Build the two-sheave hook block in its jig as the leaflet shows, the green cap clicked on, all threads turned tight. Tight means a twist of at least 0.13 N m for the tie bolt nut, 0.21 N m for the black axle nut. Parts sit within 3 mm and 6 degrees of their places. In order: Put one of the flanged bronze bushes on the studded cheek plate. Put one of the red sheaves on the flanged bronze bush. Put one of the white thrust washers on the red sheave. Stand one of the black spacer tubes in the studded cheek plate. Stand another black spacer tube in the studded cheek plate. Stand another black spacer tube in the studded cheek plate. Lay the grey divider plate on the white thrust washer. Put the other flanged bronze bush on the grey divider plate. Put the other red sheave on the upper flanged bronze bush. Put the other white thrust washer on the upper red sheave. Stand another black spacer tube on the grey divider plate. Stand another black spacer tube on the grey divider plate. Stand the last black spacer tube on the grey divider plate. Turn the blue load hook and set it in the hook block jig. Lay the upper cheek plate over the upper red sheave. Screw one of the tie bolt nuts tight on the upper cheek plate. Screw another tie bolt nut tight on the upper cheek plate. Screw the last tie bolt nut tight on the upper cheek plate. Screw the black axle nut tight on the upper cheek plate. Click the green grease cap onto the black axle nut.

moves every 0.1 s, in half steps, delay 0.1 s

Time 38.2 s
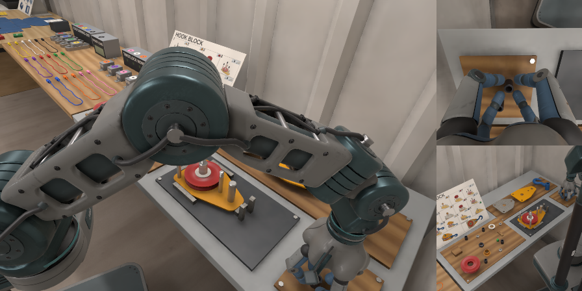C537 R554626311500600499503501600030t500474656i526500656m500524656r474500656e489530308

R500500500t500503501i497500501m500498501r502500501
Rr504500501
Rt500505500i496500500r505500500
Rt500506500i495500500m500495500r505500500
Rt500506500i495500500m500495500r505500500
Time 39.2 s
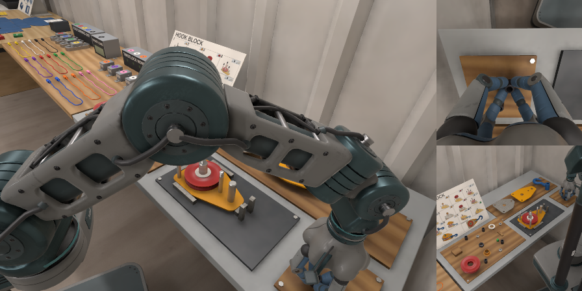C537 R554626311500600499503501600015t500484659i518500658m500519658r482500658e489530308

Rt500504497i496500498m500494497r505500497
Rt500508495i491500495m500489494r510500494
R498496502t500510495i488500493m500486493r513500493
R494476510
R484452522m500487494
R461436549
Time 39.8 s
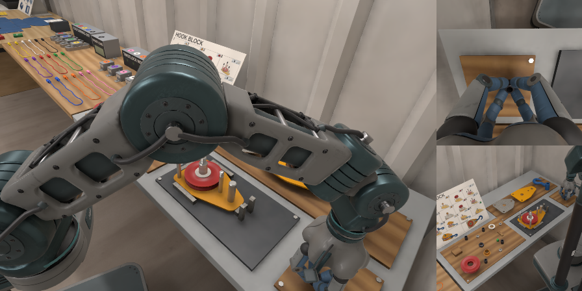C537 R553625312500600499503501600013t500485657i516500657m500518657r483500657e488529308

R439434575
R425440593
R421450599
R419458601e440464527
R417462603
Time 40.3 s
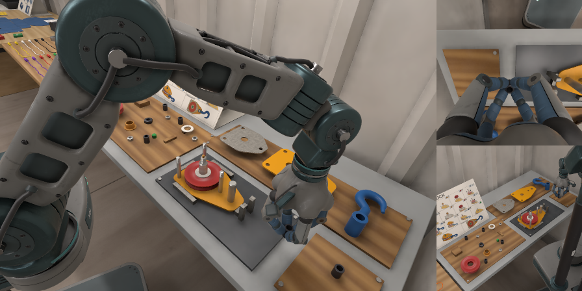C537 R538609331501600499503501600013t500485657i516500657m500518657r483500657e473515315

R417466603
R417472605
R417478605
R421484601
R437498581
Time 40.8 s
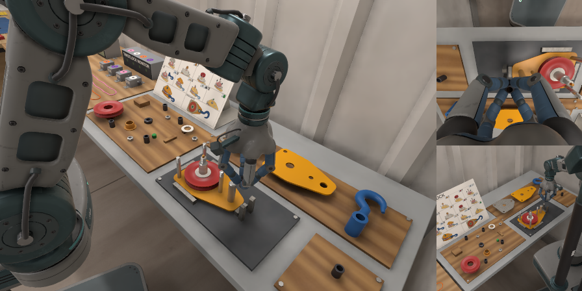C537 R516601358501600499503501600013t500485657i516500657m500518657r483500657e459508322

R455510557
R478510528
R492504510
hold
hold
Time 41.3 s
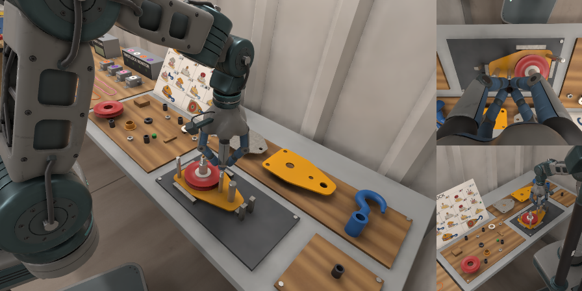C537 R505601371500600499503501600013t500485657i516500657m500518657r483500657e457507327

R502502496
R502508494
R500514496
R500522500
R500538500
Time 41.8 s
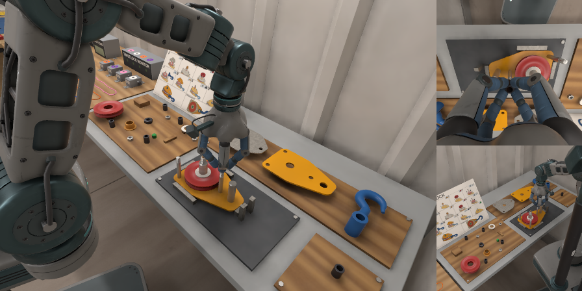C537 R506603370500600499503501600013t500485657i516500657m500518657r483500657e457507327

R500554500
R500562500
R500560500e518524512
R500546500e514518510
R500528498e508510506
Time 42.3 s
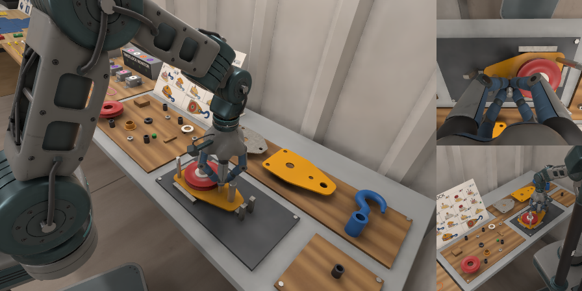C537 R506617371500600499502501600013t500485657i516500657m500518657r483500657e462511331

R500516500
R500510500
hold
hold
hold
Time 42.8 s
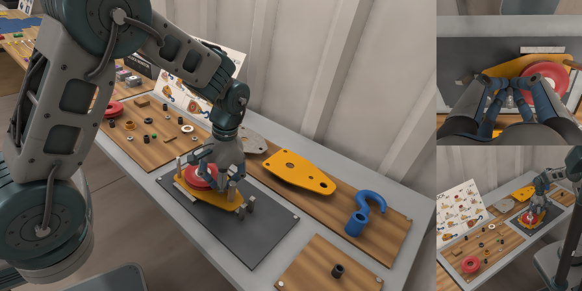C537 R506621370500600499503501600013t500485657i516500657m500518657r483500657e463512332

Rt500506497i492500496m500490495r509500495
R500498500t500502499i497500499m500497499r503500499
R500494500t500499500i501500500m500501500r499500500
R500486500t500497500i503500500m500503500r497500500
R500462500t500495500i505500500m500505500r495500500
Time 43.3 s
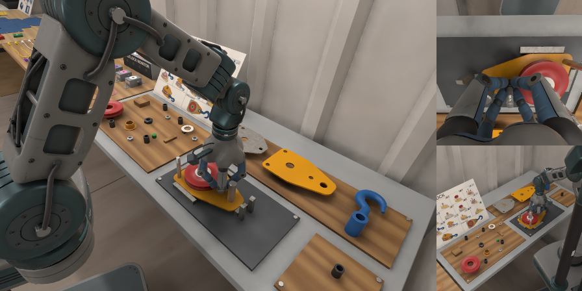C537 R506621370500600499502501600016t500484658i518500657m500519658r482500658e463512332

R500436500t500493500i506500500m500505500r495500500
R498420500t500495500i503500500m500502500r497500500
R492416504t500498500
R474432526500498500500m500499500
R447456551500494500500
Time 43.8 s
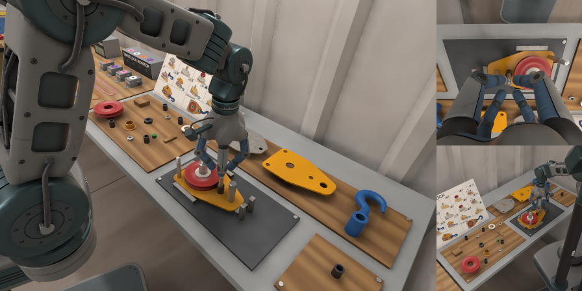C537 R505603371501600500502500600027t500477657i522500657m500523658r477500657e457507327

R423480575500490500500
R409494589500488502500
R403504593500488502500
R401512593500488502500
R403518593500488500500
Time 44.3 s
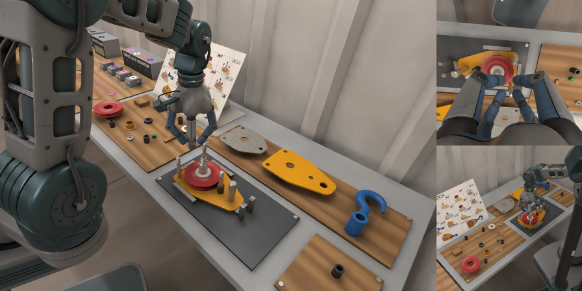C537 R483599392500600500493500600026t500478657i522500657m500523658r477500657e451505333

R403522593500486500500
R405524593502486502500e489516568
R405526591502488502500e485522570
R405532587502488500500
R409536587502488500500
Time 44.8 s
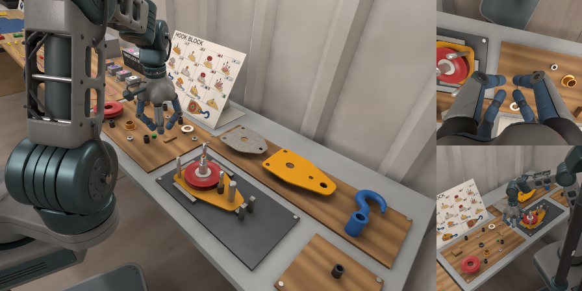C537 R457605416500600500482500598026t500478657i522500657m500523658r477500657e448508350

R427540571500490502500
R449538549
R474524524
R492508508502500500500
hold
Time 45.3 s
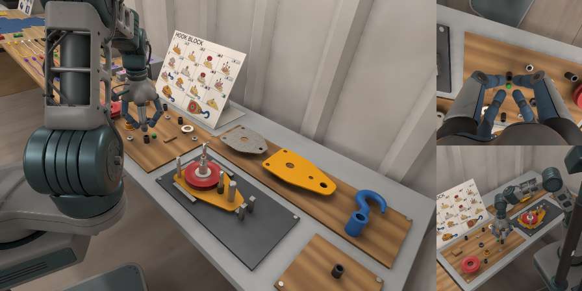C537 R442614430500600499476501597026t500478657i522500657m500523658r477500657e444514367

hold
hold
R500510498t500498500i502500500m500502500r498500500
R502520498
R502534498
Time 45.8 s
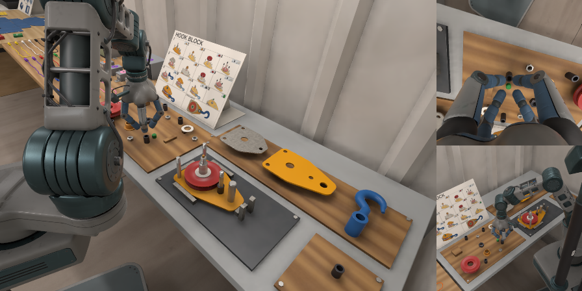C537 R443615430500600500476500597028t500477657i523500657m500523658r477500657e444514367

R500540500
R500542500
R500534500
R500524500502500500500
R500516500
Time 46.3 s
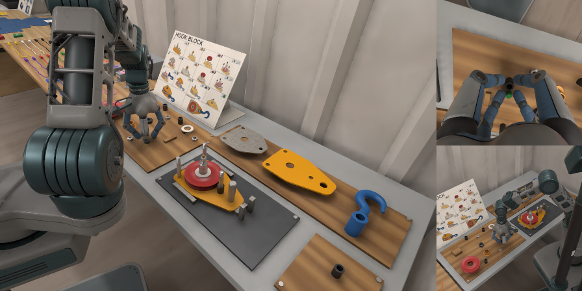C537 R443625430500600500476500597030t500476657i524500657m500525658r476500657e444517371

hold
hold
hold
Rt500505500i496500500m500495500r505500500
hold
Rt500505500i496500500m500495500r505500500
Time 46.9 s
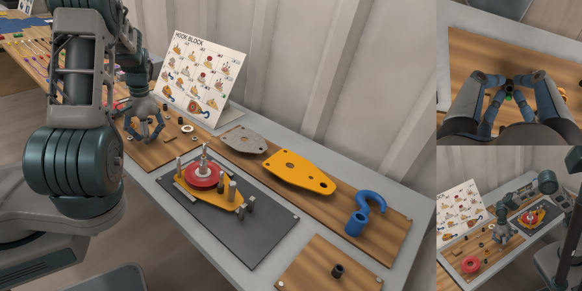C537 R443626430500600500476500597025t500478658i523500657m500523658r477500657e444518372

Rt500505500i495500500m500494500r505500500
Rt500505500m500495500r505500500
Rt500505500i495500500m500494500r505500500
Rt500501500i499500500m500498499r501500500
Rt500504497i495500497m500493496r505500497
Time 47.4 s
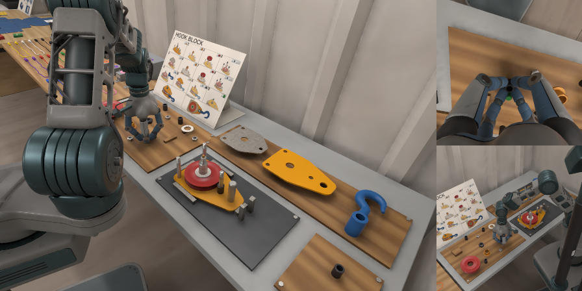C537 R443626430500600500476500597015t500483659i518500658m500518659r483500658e444518372

Rt500507496i491500495m500489494r510500495
Rt500509495i488500494m500486493r513500493
R500496498r512500494
R504474492500498500500
R514450482500494500500
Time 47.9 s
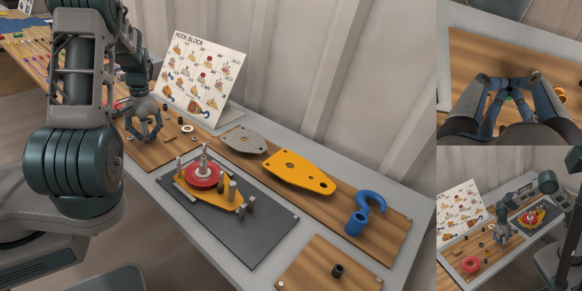C537 R443626430500600500476500597013t500484657i517500657m500517658r484500657e444518372

R533434456500484500500
R551430431500474500500
R563434413500468500500
R567442407498466500500
R569452405498466500500
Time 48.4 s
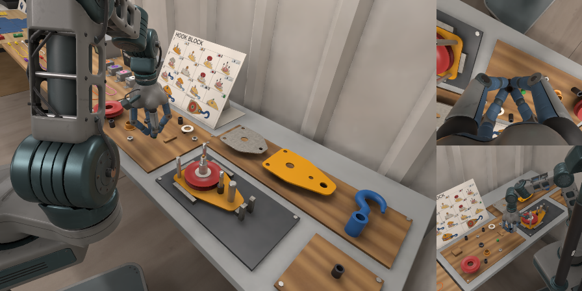C537 R454609414500600501457499590013t500484657i517500657m500517658r484500657e447509354

R571460403498466500500
R573468401498466500500
R569478405498470500500
R555494427500480500500
R537506450500490498500
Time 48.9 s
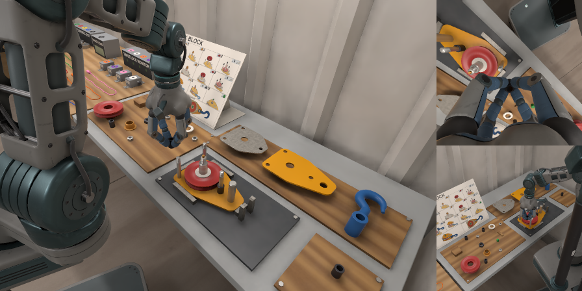C537 R473600389499600501433499574013t500484657i517500657m500517658r484500657e447503331

R518510476498496498500
hold
hold
hold
R500504500
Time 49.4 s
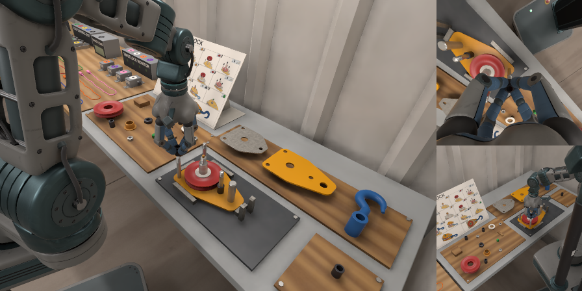C537 R476602384500600500431500572013t500484657i517500657m500517658r484500657e447503327

R500508498
R500514498
R500520498
R500534500
R500548500e508514520
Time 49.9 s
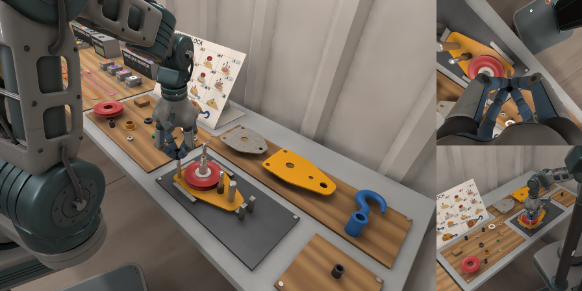C537 R476605384500600500431500572013t500484657i517500657m500517658r484500657e448504328

R500556500
R498554500
R500542500
R500528500
R500516500
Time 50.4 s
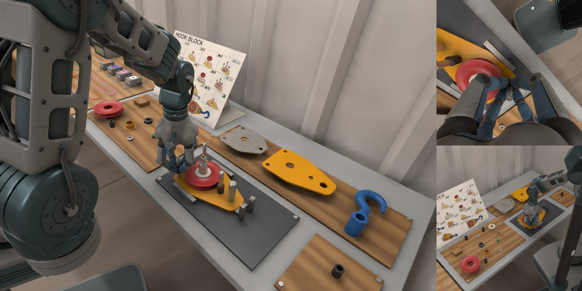C537 R476618384500600500431500572013t500484657i517500657m500517658r484500657e451507334

R500510500
R500506500
hold
hold
hold
R500498500t500504498i495500497m500493496r506500497
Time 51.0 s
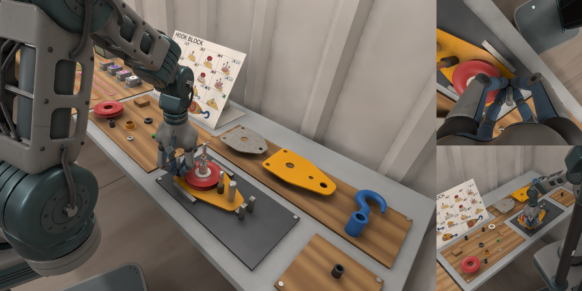C537 R476620384500600500431500572013t500484657i517500657m500517658r484500657e451508336

R500496500t500501500i499500500m500501500r499500500
R500494500t500498500i502500500m500502500r498500500
R500486500t500496500i504500500m500504500r496500500
R500462500t500495500i505500500m500504500r496500500
R500436502i503500500m500504500
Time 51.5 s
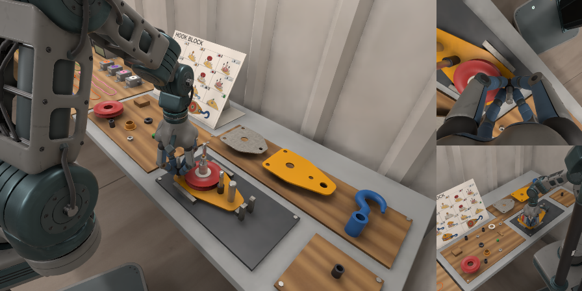C537 R476619384500600500431500572018t500482657i519500657m500519658r482500657e451507335

R500418512500498500500m500502500
R498416530500496500500r499500500
R493432570500490502500r499500500
R491454608498484502500
R488476632498480500500
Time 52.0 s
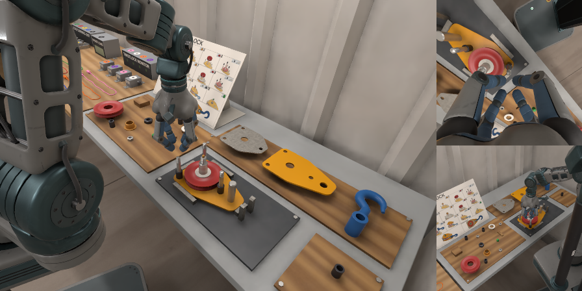C537 R475600391500600501429499570025t500478658i522500657m500522658r478500658e448504331

R486494640500480500500
R486506640500480500500
R486516638500480500500e514542616
R486524638502480498500
R486530634502480498500
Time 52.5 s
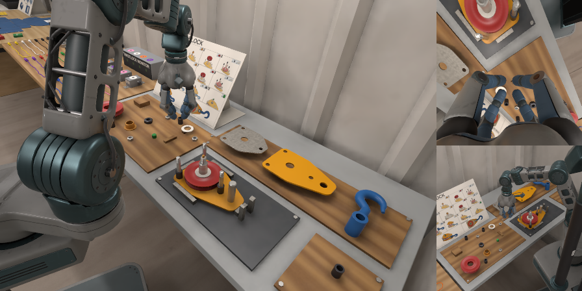C537 R472598427499600499417500556025t500478658i522500657m500522658r478500658e454511361

R488540632502480500500
R488552626502480500500
R491558596502486498500
R493556562502492498500
R498536530
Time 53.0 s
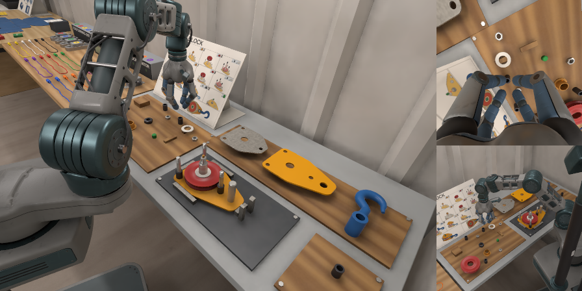C537 R469609459499600499409500541025t500478658i522500657m500523658r478500658e455526391

hold
hold
hold
R502512498t500497500i503500501m500502500r498500500
R502522498
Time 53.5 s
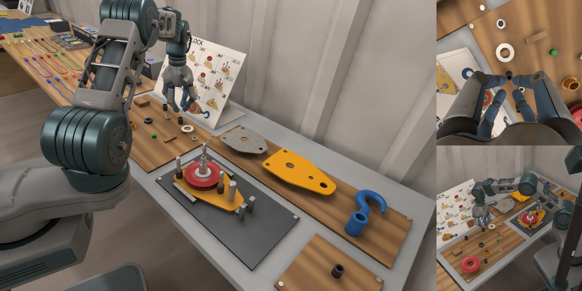C537 R468614463500600500408500540025t500478658i522500657m500523658r478500658e454529395

R500534498t500498500i502500500
R500540500
R500542498
R500536498e504522504
R500526500e502516500
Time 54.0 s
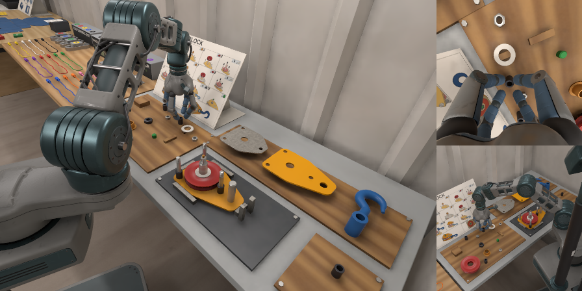C537 R469622462500600500408500540030t500475658i524500657m500524658r476500658e455532396

R500516500502500500500
R500508500
hold
hold
Rt500505500i495500500m500494500r505500500
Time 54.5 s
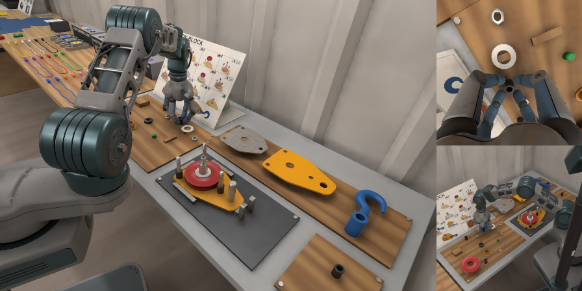C537 R469626462500600500408500540030t500475658i524500657m500524658r476500658e455534397

hold
Rt500505500i495500500m500494500r506500500
Rt500506500i495500500m500494500r506500500
Rt500505500i495500500m500494500r506500500
Ri495500500m500496500r506500500
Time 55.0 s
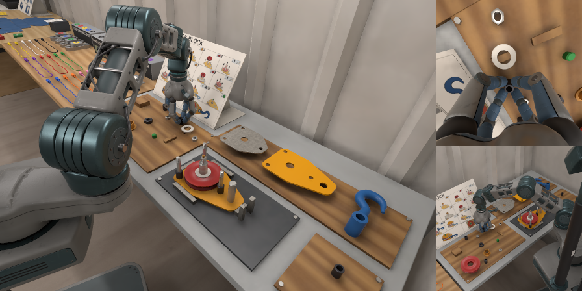C537 R469626462500600500408500540016t500482658i518500658m500518658r482500658e455534396

Rt500503498i497500498m500495497r504500498
Rt500506497i493500496m500491495r508500495
Rt500509495i488500493m500486492r513500492
hold
R502488496
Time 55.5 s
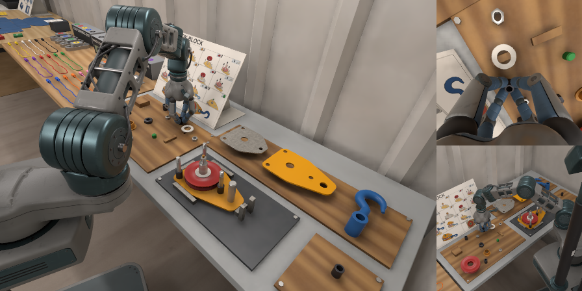C537 R469627462500600500408500540013t500484657i517500657m500516658r484500657e455534396

R504466490500502500500
R512446468500506500500
R525436438500512500500
R537436412500518500500
R541442401500520500500
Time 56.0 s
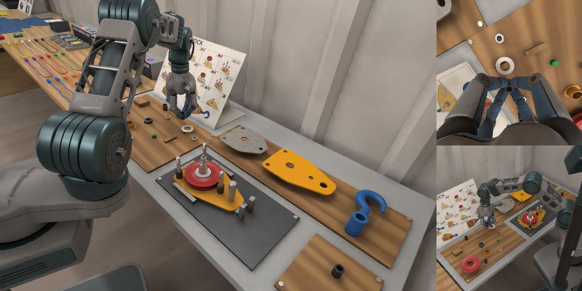C537 R472615453500600501411500546013t500484657i517500657m500516658r484500657e456527389

R541452397498522500500
R543458393498522502500
R545464391498522502500
R545468391498520500500
R543474393498520500500
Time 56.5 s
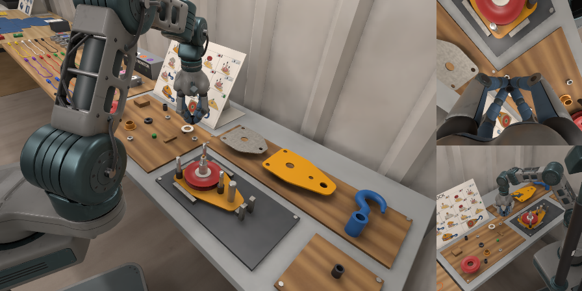C537 R484604425500600501422500562013t500484657i517500657m500516658r484500657e459514364

R543480393498520500500e499482418
R539492407500516502500e501490430
R529504432500508502500
R517512462498504500500
hold
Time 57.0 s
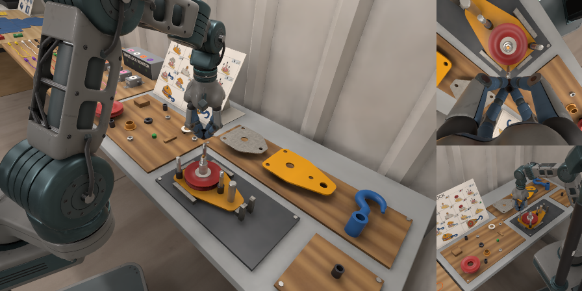C537 R493601402500600501431499572013t500484657i517500657m500516658r484500657e459510345

hold
R500498500
hold
R500502500
R500506500
R500512500
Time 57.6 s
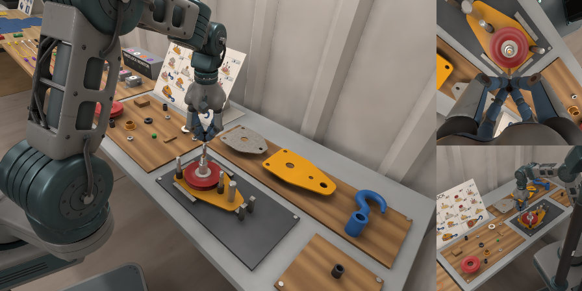C537 R494602401500600500431500572013t500484657i517500657m500516658r484500657e459510344

R500516498
R500528498
R500542500
R500554500
R500556500
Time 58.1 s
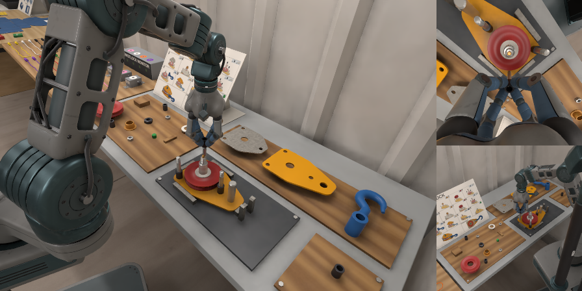C537 R494608401500600500431500572013t500484657i517500657m500516658r484500657e460511346

R500548498
R500534500
R500520500
R500512500
R500508500
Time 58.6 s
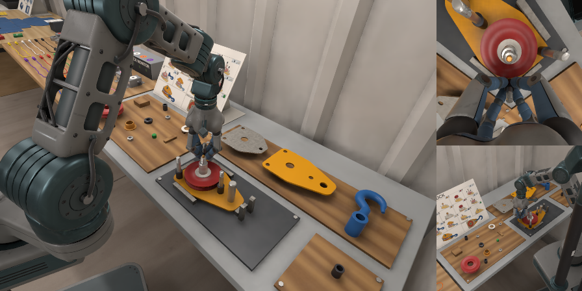C537 R494619401500600500431500572013t500484657i517500657m500516658r484500657e462514350

hold
hold
hold
Rt500504498i494500497m500493497r506500497
R500496500t500501500i499500500m500501500r499500500
R500494500t500498500i502500500m500502500r498500500
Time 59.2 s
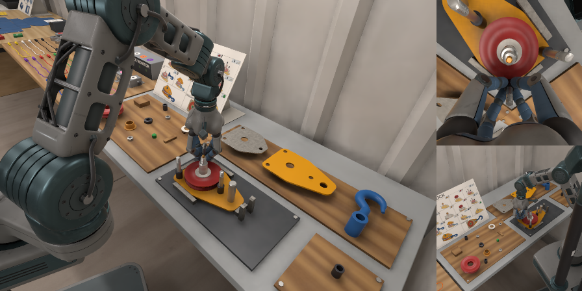C537 R494620401500600500431500572014t500483657i517500657m500516658r484500658e462514350

R500488500t500496500i504500500m500504500r496500500
R500468500t500489499i511500499m500511499r490500499
R502444500t500478500i522500500m500522499r479500500
R512428508500504500500t500475500i531500500m500530499r470500500
R526424518500508500500t500469501i537500500m500536500r464500500
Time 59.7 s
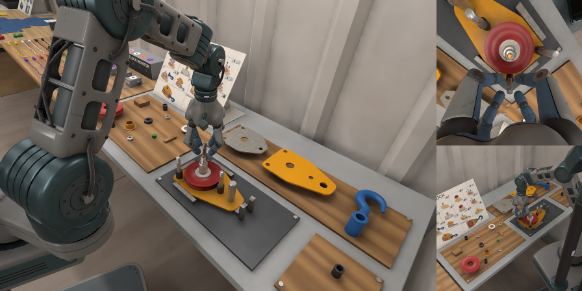C537 R494611401500600500431500573047t500466658i532500657m500532658r469500658e461512348

R551440539500512500500t500463500i539500500m500538500r461500500
R573460557500516502500t500461500i540500500m500539500r460500500
R591488569498518502500t500465499i532500500m500529501r470500501e557544571
R597510573498518500500t500479499i521500499m500522499r478500499e563558581
R597528571500520498500e565566585
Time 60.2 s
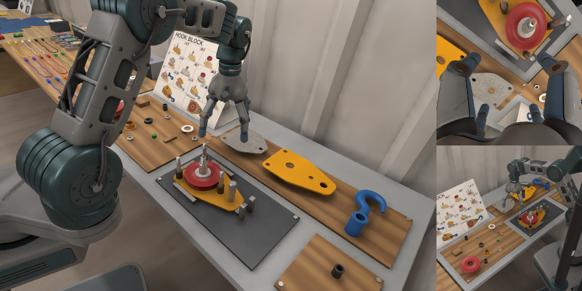C537 R511600414499600500441500581155t500411658i588500658m500585659r415500659e468515356

R591540567500518498500
R569548551500514498500r498500499
R546546535502508498500
R522528516502504498500
hold
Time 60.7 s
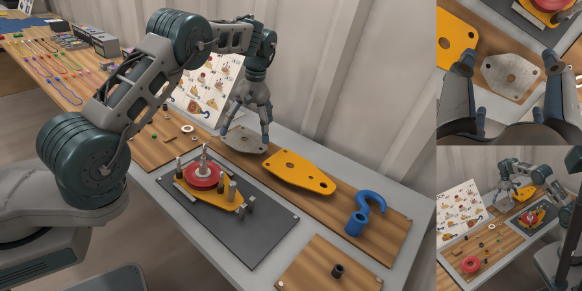C537 R529610427499600499451500587160t500406658i594500658m500593658r407500658e482531374

hold
R500500500
R502504500
R500512500
R498524498
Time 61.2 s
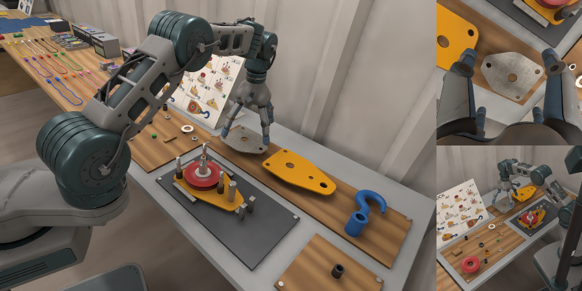C537 R530611428500600500452500588160t500406658i594500658m500593658r407500657e482532375

R498538498
R500548500
R500550500
R500542500
R500530500
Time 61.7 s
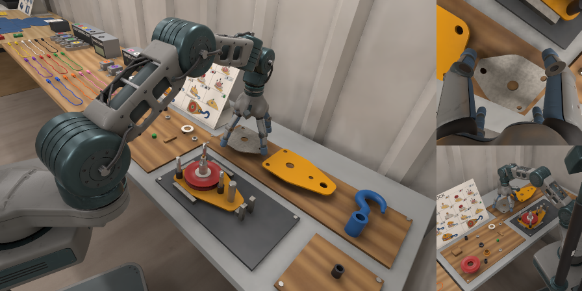C537 R529622428500600500452500588160t500406658i594500658m500593658r407500657e483535376

R500518500
R500508500
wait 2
Rt500505500i495500500m500495500r505500500
hold
Rr505500500
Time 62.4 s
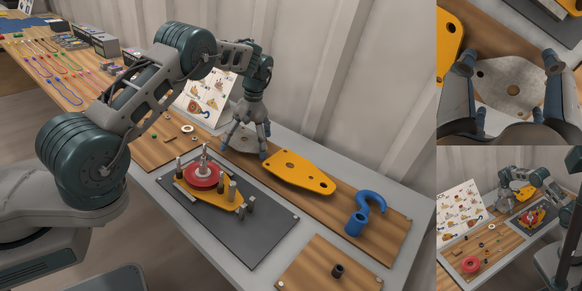C537 R529625428500600500452500588160t500408658i593500658m500592658r408500657e484537377

Ri496500500m500496500r505500500
Rt500499500i496500500m500496500r505500500
Ri496500500m500501500r505500500
Ri496500500m500501500r504500500
Ri496500500r504500500
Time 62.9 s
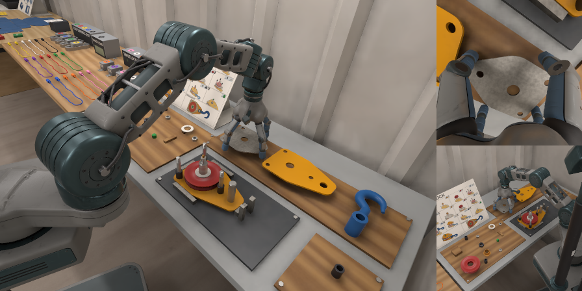C537 R529625428500600500452500588160t500409657i585500658m500588657r417500658e484537377

Ri496500500r504500500
Ri496500500r504500500
Ri496500500r504500500
Ri496500500r504500500
Ri496500500r504500500
Rr504500500
Ri502500500r504500500
Rt500503501i496500501m500495502
Rt500510503i486500501m500485504r513500501
Rt500516504i475500501m500475505r523500501
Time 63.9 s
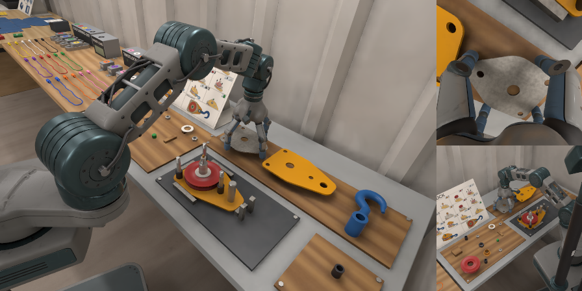C537 R529625428500600500452500588158t500411658i577500658m500587658r426500658e484537377

R500496500t500517504i473500501m500473504r527500500
R500480500m500473504
R500458498r527500500
R494430492
R486410482
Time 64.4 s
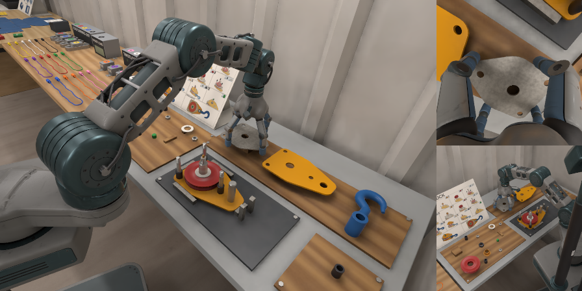C537 R529620427500600500452500588153t500413659i574500658m500586659r427500658e483535376

R470412464e473450452
R459424445
R449442429
R443456425
R437470421
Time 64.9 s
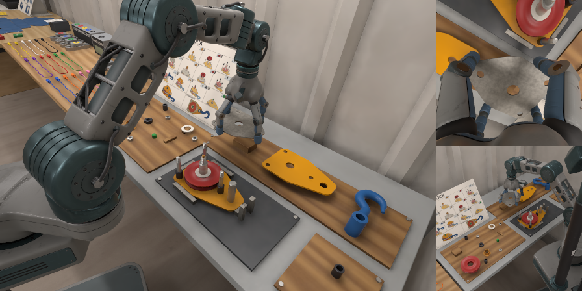C537 R520602414501600500452500588153t500413659i574500658m500586658r427500658e475522363

R435480417m499474504
R435492415m498474504
R437500415m498474504
R439508419m498474504
R443516427m498474504
